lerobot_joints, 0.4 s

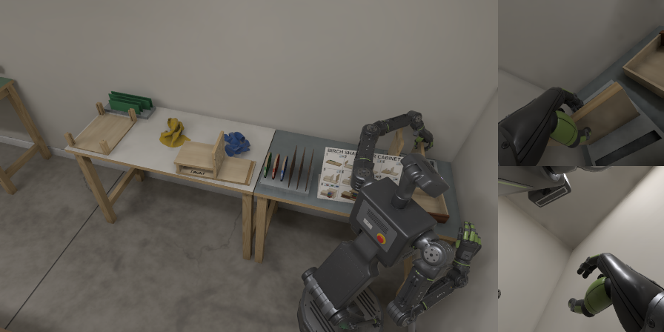R joints -29 11 15 137 -21 48 67, 294 -171 295, 69 68 24, -18 -16 97, 50, tips 15 14 124, 23 80 125, 6 79 125, -10 40 66, -21 39 60. L joints 96 46 -93 53 114 -63 -43, 638 345 194, 4 4 -100, -72 70 0, 31, tips 15 -24 124, 23 -70 125, 6 -70 125, -10 -40 66, -22 -39 60. Torso joints 459. Base. Camera -938 -479 1528, 33 62 -71, 89 -46 1
{"right_j1.pos": -28.9, "right_j2.pos": 10.6, "right_j3.pos": 14.6, "right_j4.pos": 137.1, "right_j5.pos": -21.0, "right_j6.pos": 48.4, "right_j7.pos": 67.0, "right_grip.pos": 52, "right_thumb_x.pos": 15.1, "right_thumb_y.pos": 14.0, "right_thumb_z.pos": 124.4, "right_index_x.pos": 23.3, "right_index_y.pos": 79.6, "right_index_z.pos": 124.9, "right_middle_x.pos": 6.2, "right_middle_y.pos": 79.2, "right_middle_z.pos": 124.8, "right_ring_x.pos": -9.8, "right_ring_y.pos": 40.2, "right_ring_z.pos": 65.9, "right_little_x.pos": -21.0, "right_little_y.pos": 38.7, "right_little_z.pos": 59.8, "left_j1.pos": 96.0, "left_j2.pos": 46.2, "left_j3.pos": -92.6, "left_j4.pos": 52.9, "left_j5.pos": 114.1, "left_j6.pos": -63.4, "left_j7.pos": -43.2, "left_grip.pos": 32, "left_thumb_x.pos": 14.8, "left_thumb_y.pos": -24.0, "left_thumb_z.pos": 124.1, "left_index_x.pos": 23.5, "left_index_y.pos": -69.7, "left_index_z.pos": 125.2, "left_middle_x.pos": 6.2, "left_middle_y.pos": -69.8, "left_middle_z.pos": 125.0, "left_ring_x.pos": -10.1, "left_ring_y.pos": -40.3, "left_ring_z.pos": 65.9, "left_little_x.pos": -21.5, "left_little_y.pos": -39.3, "left_little_z.pos": 59.9, "t1.pos": 458.9, "forward.pos": 0.0, "left.pos": 0.0, "turn_left.pos": 0.0}

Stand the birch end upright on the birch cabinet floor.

{"right_j1.pos": -28.9, "right_j2.pos": 10.6, "right_j3.pos": 14.6, "right_j4.pos": 137.1, "right_j5.pos": -21.0, "right_j6.pos": 48.4, "right_j7.pos": 67.0, "right_grip.pos": 53, "right_thumb_x.pos": 15.2, "right_thumb_y.pos": 14.1, "right_thumb_z.pos": 124.3, "right_index_x.pos": 23.3, "right_index_y.pos": 79.6, "right_index_z.pos": 124.9, "right_middle_x.pos": 6.8, "right_middle_y.pos": 79.1, "right_middle_z.pos": 124.7, "right_ring_x.pos": -9.9, "right_ring_y.pos": 40.3, "right_ring_z.pos": 65.5, "right_little_x.pos": -20.8, "right_little_y.pos": 38.6, "right_little_z.pos": 59.8, "left_j1.pos": 96.0, "left_j2.pos": 46.2, "left_j3.pos": -92.6, "left_j4.pos": 52.9, "left_j5.pos": 114.1, "left_j6.pos": -63.4, "left_j7.pos": -43.2, "left_grip.pos": 19, "left_thumb_x.pos": 14.8, "left_thumb_y.pos": -30.1, "left_thumb_z.pos": 124.1, "left_index_x.pos": 23.5, "left_index_y.pos": -62.6, "left_index_z.pos": 125.2, "left_middle_x.pos": 6.2, "left_middle_y.pos": -62.6, "left_middle_z.pos": 125.0, "left_ring_x.pos": -10.4, "left_ring_y.pos": -39.9, "left_ring_z.pos": 66.6, "left_little_x.pos": -21.2, "left_little_y.pos": -39.3, "left_little_z.pos": 60.2, "t1.pos": 458.9, "forward.pos": -0.1, "left.pos": 0.1, "turn_left.pos": 0.0}
